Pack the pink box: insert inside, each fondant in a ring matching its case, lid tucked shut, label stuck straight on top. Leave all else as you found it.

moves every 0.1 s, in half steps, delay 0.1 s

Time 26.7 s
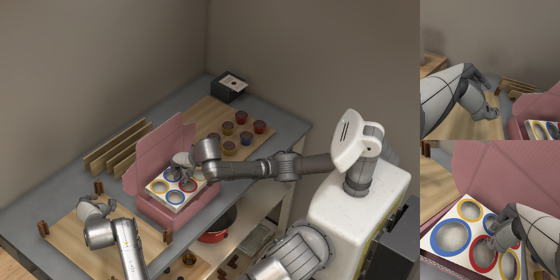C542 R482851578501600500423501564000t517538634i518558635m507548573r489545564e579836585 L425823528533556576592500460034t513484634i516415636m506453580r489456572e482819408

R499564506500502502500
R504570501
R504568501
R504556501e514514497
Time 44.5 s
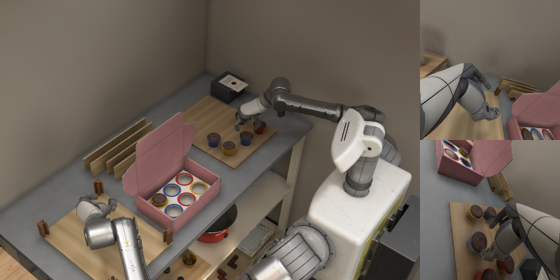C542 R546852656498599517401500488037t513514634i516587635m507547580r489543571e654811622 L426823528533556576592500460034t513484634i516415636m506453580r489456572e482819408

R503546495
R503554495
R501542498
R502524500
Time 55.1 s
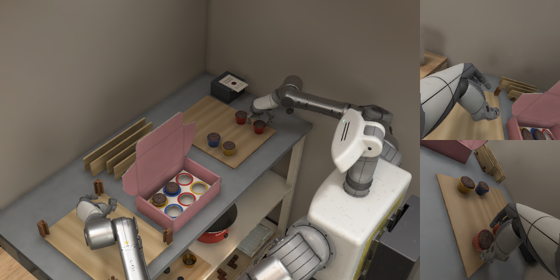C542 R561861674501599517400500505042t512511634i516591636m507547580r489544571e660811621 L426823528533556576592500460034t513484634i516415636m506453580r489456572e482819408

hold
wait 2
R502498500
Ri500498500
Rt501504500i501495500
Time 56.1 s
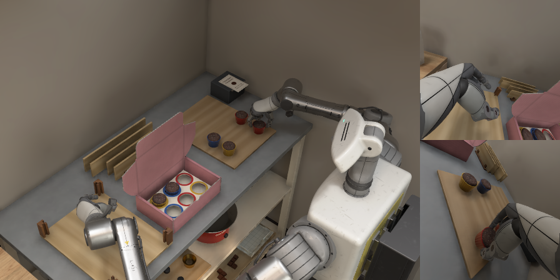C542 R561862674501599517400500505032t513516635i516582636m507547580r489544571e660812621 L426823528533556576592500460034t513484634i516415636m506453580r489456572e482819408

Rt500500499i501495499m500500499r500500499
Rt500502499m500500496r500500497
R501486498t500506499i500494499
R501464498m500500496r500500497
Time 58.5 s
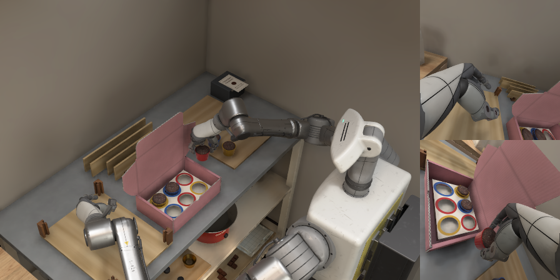C542 R498841605498599517400500490032t513515634i516580635m507547573r489545565e605819616 L425823528533556576592500460034t513484634i516415636m506453580r489456572e482819408

R438522439
R452544464500496500500
R471556488
R484550504
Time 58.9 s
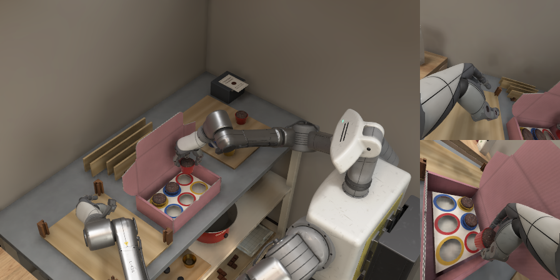C542 R487849596498599517401501488032t513515634i516580635m507547573r489545565e595822610 L425823528533556576592500460034t513484634i516415636m506453580r489456572e482819408

R496532507
R503514503500500502500
hold
hold
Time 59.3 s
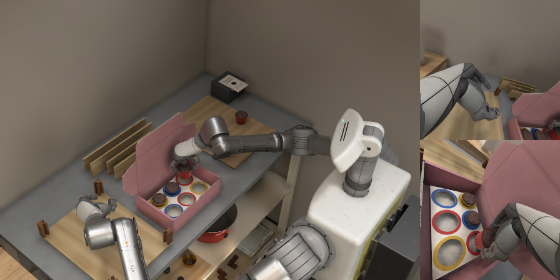C542 R486853597498599517401500488032t513515634i516580635m507547573r489545565e596824609 L425823528533556576592500460034t513484634i516415636m506453580r489456572e482819408

hold
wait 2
R503496503
hold
hold
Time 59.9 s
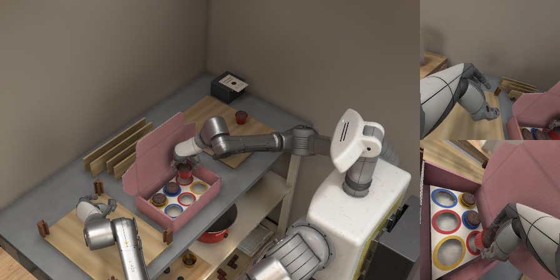C542 R486853598498599517401500488032t513515634i516580635m507547573r489545565e596824609 L425823528533556576592500460034t513484634i516415636m506453580r489456572e482819408

R504498499t500505500m500500499
Rt499505500
R504500499t499505500
R505512497t499506499i501494499
R504526493t499506499
R504536493t499505499
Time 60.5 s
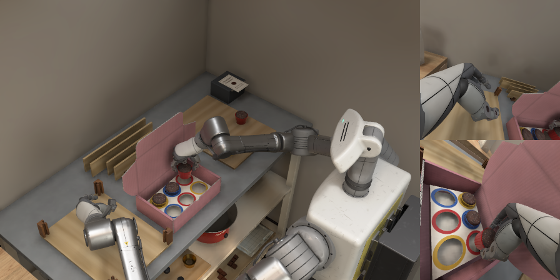C542 R486855597498599517401500488032t513515634i516580635m507547572r489545565e596826608 L425823528533556576592500460034t513484634i516415636m506453580r489456572e482819408

R503538495t500505500
R504534499t500505500
R504524501
R504512499t500506500
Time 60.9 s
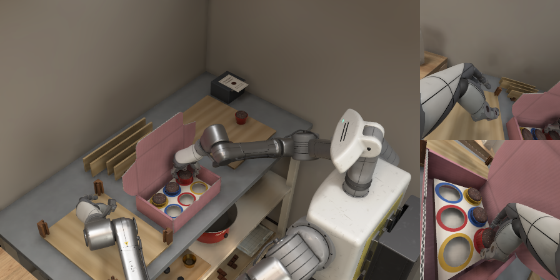C542 R486862596498599517401500488033t513515634i516580635m507547572r489545565e597829606 L425823528533556576592500460034t513484634i516415636m506453580r489456572e482819408

Rt500506500
R502498500
Rt500505500
R502498501t500504500i501496500
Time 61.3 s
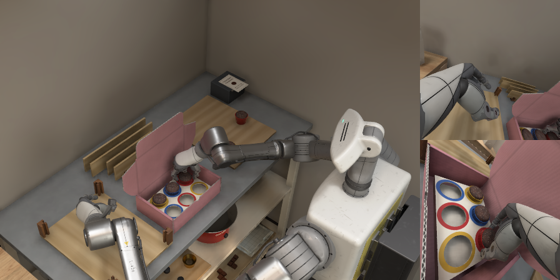C542 R486863596498599517401500488032t513515634i516580635m507547572r489545565e597829606 L425823528533556576592500460034t513484634i516415636m506453580r489456572e482819408

Rt500501500i500499500
R504500501t500500499i500501500
Rt500499500
R502496500t500499500i500501500
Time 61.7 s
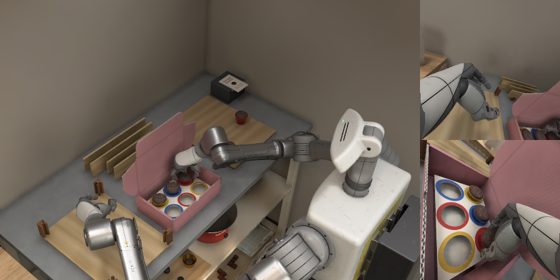C542 R486864596498599517401500488034t513514634i516581635m507547572r489545565e598829606 L425823528533556576592500460034t513484634i516415636m506453580r489456572e482819408

R504478499t500499500i500501500
R506454499t500498500i500503500
R513428501t500498500
R520414508t500499500i500505500m500500503r500499503
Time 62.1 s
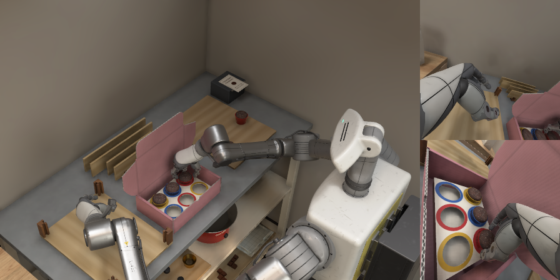C542 R487858596498598517401500488037t512512634i516583635m507547572r489545565e597826608 L425823528533556576592500460034t513484634i516415636m506453580r489456572e482819408

R538428532t500501500m500500505r500499504
R557454558t500503500m500500506r500499505
R569478576m500500505
R573490581r500500502
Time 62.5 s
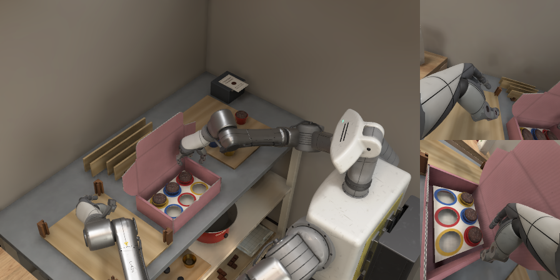C542 R495845604497598517401499488038t512513634i516587635m507547578r489543569e606821615 L425823528533556576592500460034t513484634i516415636m506453580r489456572e482819408

R573498583
R569500584r500500501
R559502591
R544502599
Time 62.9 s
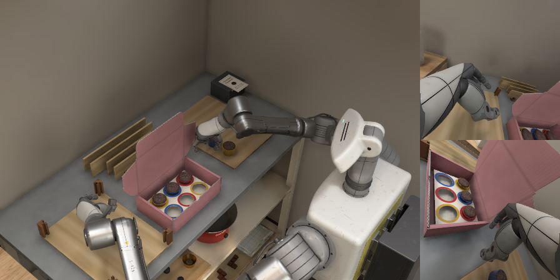C542 R509845621497599517401499488037t513514634i516587635m507547580r489543571e621818621 L425823528533556576592500460034t513484634i516415636m506453580r489456572e482819408

R522504604
R506506603
R497512593
R498518579
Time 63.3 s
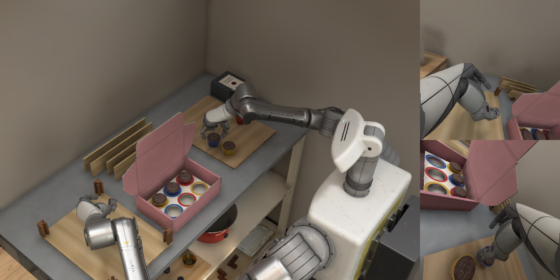C542 R512847642498599516401500488037t513514634i516587635m507547580r489543571e622813623 L425823528533556576592500460034t513484634i516415636m506453580r489456572e482819408

R504524552
R509522531
R509514512
hold
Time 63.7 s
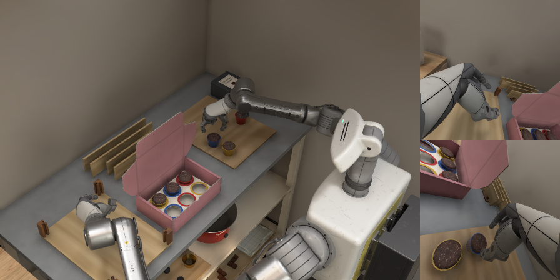C542 R513851652498599516401500488037t513514634i516587635m507547580r489543571e622813623 L425823528533556576592500460034t513484634i516415636m506453580r489456572e482819408

hold
hold
hold
hold
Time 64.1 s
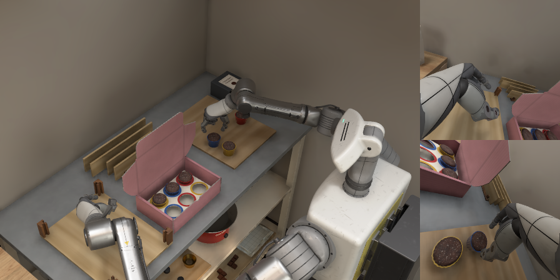C542 R513852652498599517401500488037t513514634i516587635m507547580r489543571e622813623 L425823528533556576592500460034t513484634i516415636m506453580r489456572e482819408

R501498496
hold
hold
hold
R503522497t499497500i500504500
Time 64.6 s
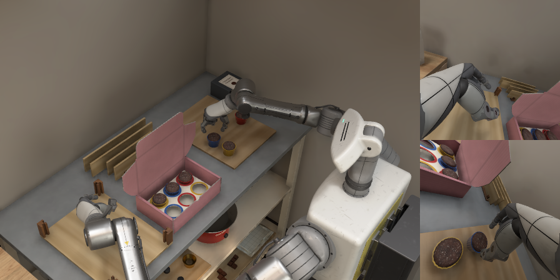C542 R513852652498599517401500488037t513514634i516587635m507547580r489543571e622813623 L425823528533556576592500460034t513484634i516415636m506453580r489456572e482819408

R503544495
R503552495
R502542500
R502524500
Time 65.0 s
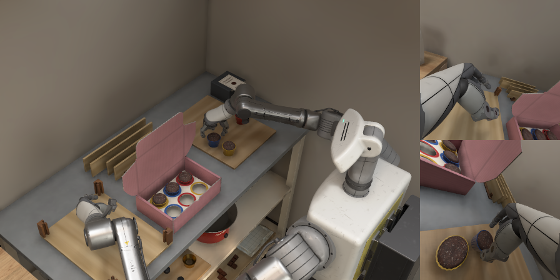C542 R513860651498599517401500488041t512511634i516591635m507547580r489543571e622817621 L425823528533556576592500460034t513484634i516415636m506453580r489456572e482819408

hold
hold
R504498499
hold
hold
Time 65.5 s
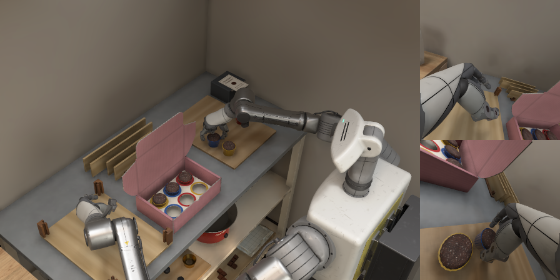C542 R513862652498599517401500488041t512511634i516591635m507547580r489543571e622818621 L425823528533556576592500460034t513484634i516415636m506453580r489456572e482819408

Rt500502500i500497500
Rt501505500i500493500
Rt501509500i500490500
Rt501509500i500489500
Rt501508500i500494500
Rt499499500i500497500
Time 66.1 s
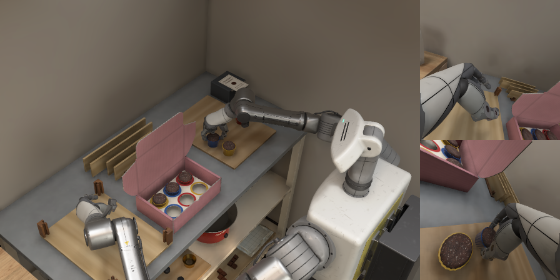C542 R513862652498599517401500488031t513517634i516582636m507547580r489543571e622818621 L425823528533556576592500460034t513484634i516415636m506453580r489456572e482819408

Rt499501499i501496499m500500497r500500497
Rt499501499
R502484500t500506499i501493499m500500496r500500497
R502460500t500507500i500495500m500500497r500500497
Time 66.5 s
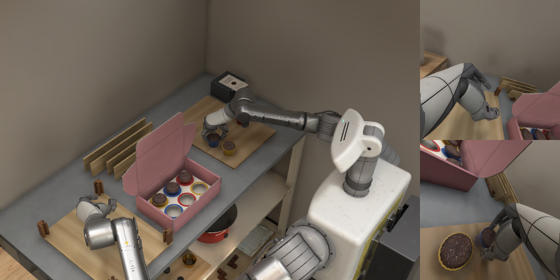C542 R513862652498599517401500488032t513515634i517581635m507547577r489543568e622817621 L425823528533556576592500460034t513484634i516415636m506453580r489456572e482819408

R501432496t500506500m500500497
R504410489500502500500t500505500m500500497r500501497
R506410466500504500500t500505499i500494499
R508432430500506500500
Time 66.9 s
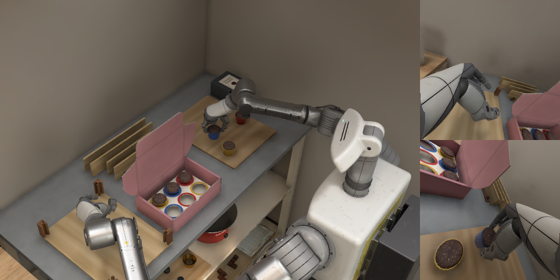C542 R513846649498598517401500489032t513516634i516581636m507547573r489544565e623811624 L425823528533556576592500460034t513484634i516415636m506453580r489456572e482819408

R507460400500508500500
R501482385500508498500
R488494381500508498500
R470498384
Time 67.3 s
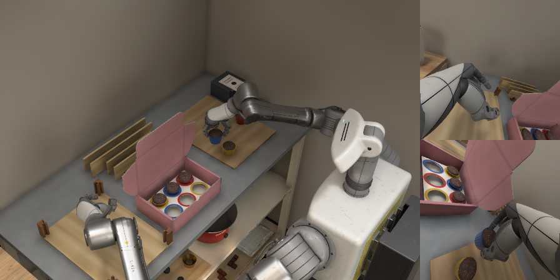C542 R513841627499598518400500495032t513516634i516581635m507547573r489544565e623815622 L426823528533556576592500460034t513484634i516415636m506453580r489456572e482819408

R457498389498504500500
R450496393
R446496394
R446496394500500500500
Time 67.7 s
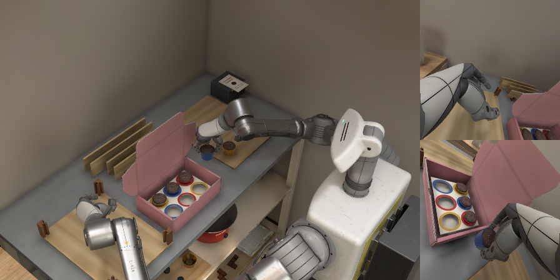C542 R503840605499599517400500497032t513516634i516581635m507547573r489544565e609820617 L425823528533556576592500460034t513484634i516415636m506453580r489456572e482819408

R446496394500502500500
R446496394
R446496394500502500500
R447496395
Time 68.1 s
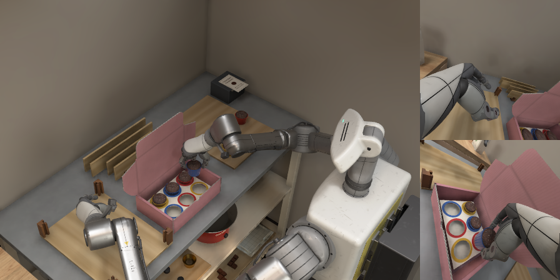C542 R492840583500598517400500498032t513516634i516581635m507547573r489544565e592823608 L425823528533556576592500460034t513484634i516415636m506453580r489456572e482819408

R447498397500502502500
R447502397
R456518410
R468544434498502500500
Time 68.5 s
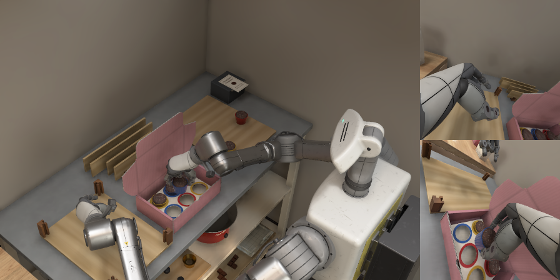C542 R480841563500598518400500499032t513516634i516581635m507547573r489544565e577824596 L425823528533556576592500460034t513484634i516415636m506453580r489456572e482819408

R483560463
R495556487
R501534498
R504516501
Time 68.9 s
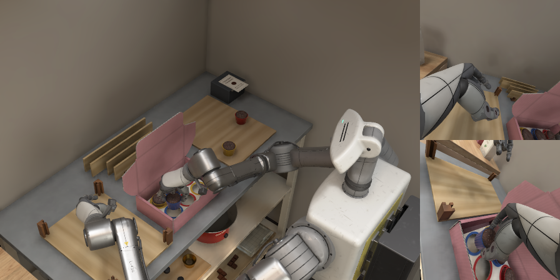C542 R478852558501599517400501500032t513516634i516581635m507547573r489544565e576829591 L425823528533556576592500460034t513484634i516415636m506453580r489456572e482819408

Rt500505500e501496504
hold
hold
Rt500506500
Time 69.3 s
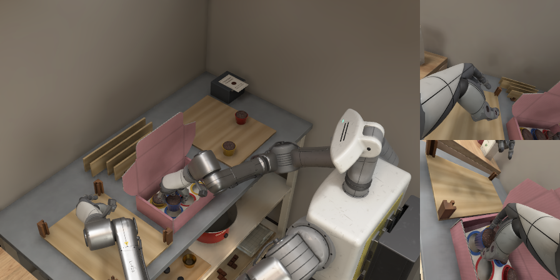C542 R478853558500599517400500500032t513515634i516581635m507547573r489544565e577828591 L425823528533556576592500460034t513484634i516415636m506453580r489456572e482819408

Rt500506499
Rt500506499
R504496501t500505499
R505496503t500505500
Rt500505500
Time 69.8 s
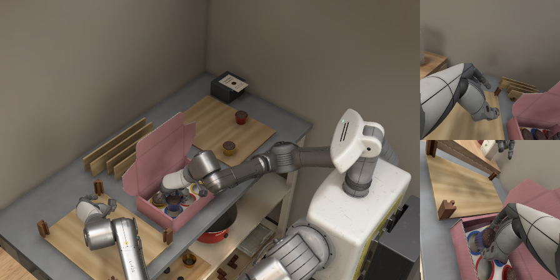C542 R478853558500599517400500500032t513515634i516581635m507547573r489544565e577828591 L425823528533556576592500460034t513484634i516415636m506453580r489456572e482819408

Rt500506500
Rt500506500
R502500500t500506499
R503512495t499505499
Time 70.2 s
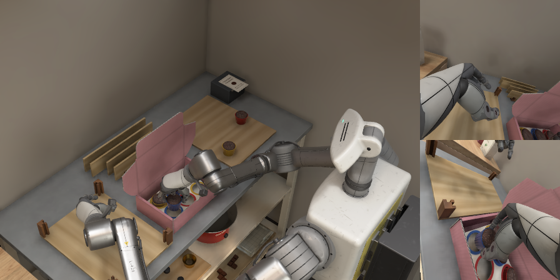C542 R478853558500599517400500500032t513515634i516581635m507547573r489544565e577828591 L425823528533556576592500460034t513484634i516415636m506453580r489456572e482819408

R504526491t499505499
R504536493t499505500
R503538497t499506500
R504532501t499506500
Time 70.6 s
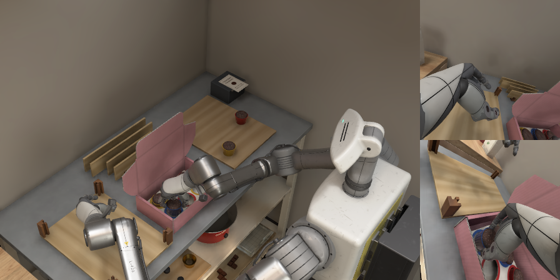C542 R478860557500599517400500500032t513515634i516581635m507547573r489544565e579832590 L425823528533556576592500460034t513484634i516415636m506453580r489456572e482819408

R504524499t499506499
R504512501t499506499
Rt499505499
Rt499505500
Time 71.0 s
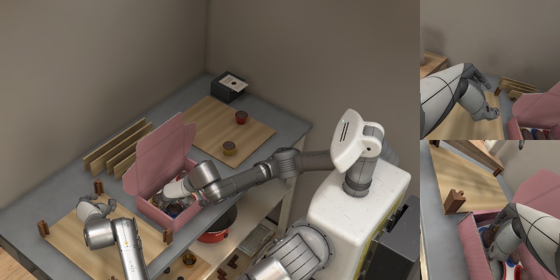C542 R478863557500599517400500500032t513515634i516581635m507547573r489544565e580833589 L425823528533556576592500460034t513484634i516415636m506453580r489456572e482819408

R502498500t499505500
Rt499506500
Rt500505500i501496500
Rt500501500i500499500
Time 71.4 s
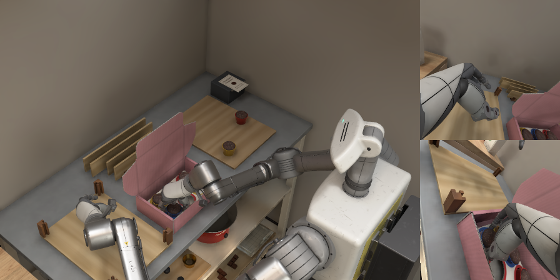C542 R478863557500599517400500500032t513515634i516581635m507547573r489544565e580833589 L425823528533556576592500460034t513484634i516415636m506453580r489456572e482819408

R502500500t500499500i500501500
hold
R504496501t500499500i500501500
R504474501t500499500i500501500
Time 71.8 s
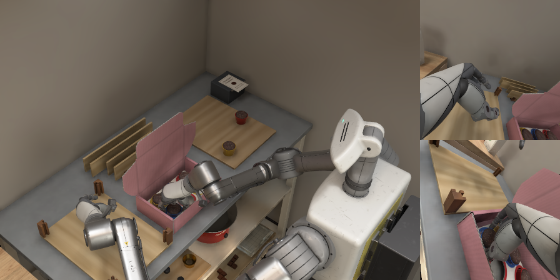C542 R478863557500599517400500500034t513514634i516582636m507547573r489544565e580833589 L425823528533556576592500460034t513484634i516415636m506453580r489456572e482819408

R505448503t500497500i500503500
R507420511
R516410523t500499500i500504500m500500504r500499503
R531430554t500501500m500500505r500499505e515466546
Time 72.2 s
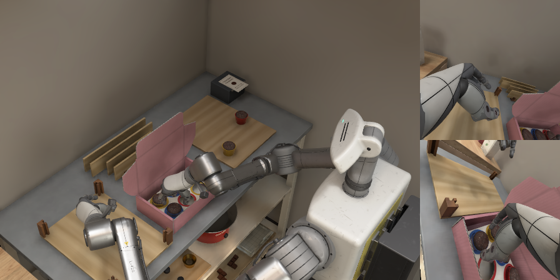C542 R479850559500599517400500500038t512512634i516585636m507547573r489544565e578828592 L425823528533556576592500460034t513484634i516415636m506453580r489456572e482819408

R546460584502502500500t500503500m500500506r500499505e544478557
R555484604r500500504e564488561
R558496606
R556500606m499500501
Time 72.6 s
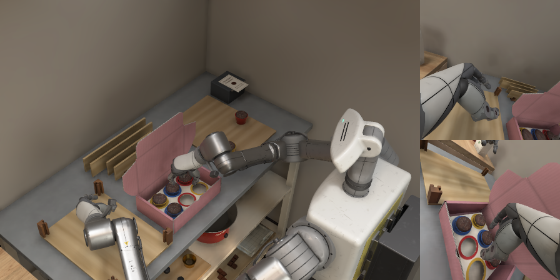C542 R489845578500598517400500501036t513514634i516587636m507547579r489543571e590825604 L425823528533556576592500460034t513484634i516415636m506453580r489456572e482819408

R555498604500502500500
R555498604
R557498604
R558500606500502500500
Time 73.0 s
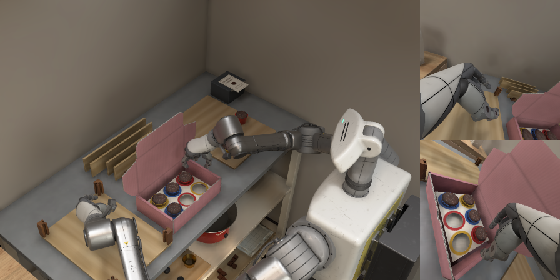C542 R500845599500598517400500502036t513515634i516587636m506547580r489544571e606823614 L425823528533556576592500460034t513484634i516415636m506453580r489456572e482819408

R558498606
R555498604500502500500
R555500604
R553500605500502500500
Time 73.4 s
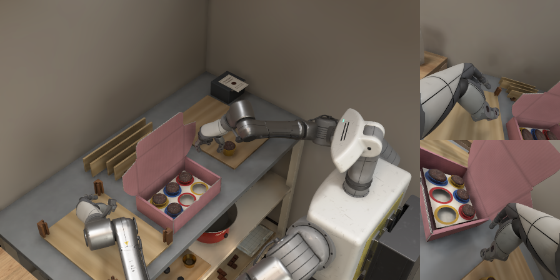C542 R511845621500599517400500503036t513515634i516587636m506547580r489544571e621819620 L425823528533556576592500460034t513484634i516415636m506453580r489456572e482819408

R554500606
R550500607
R550502607500502500500
R550502607
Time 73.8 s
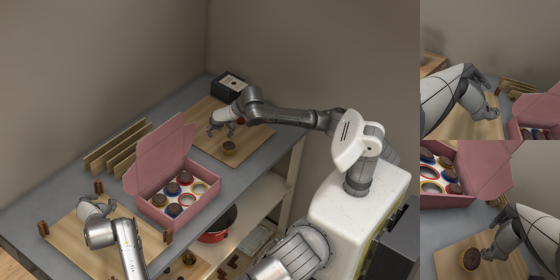C542 R521846643500599517400500504036t513515634i516587636m506547580r489544571e631813624 L425823528533556576592500460034t513484634i516415636m506453580r489456572e482819408

R550502607
R548502606502502500500
R548502606
R550500605
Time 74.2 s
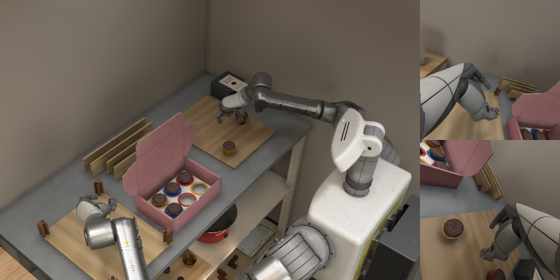C542 R531847665501599517400500505036t513515634i516587636m506547580r489544571e637808626 L426823528533556576592500460034t513484634i516415636m506453580r489456572e482819408

R549502603
R545506596
R543512584500502500500
R532518558
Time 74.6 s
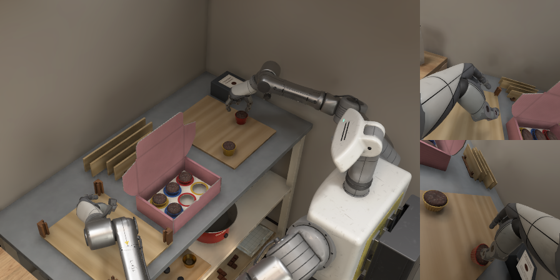C542 R541849687501599516400500505036t513515634i516587636m506547580r489544571e636804627 L426823528533556576592500460034t513484634i516415636m506453580r489456572e482819408

R522524532
R511516512
hold
hold
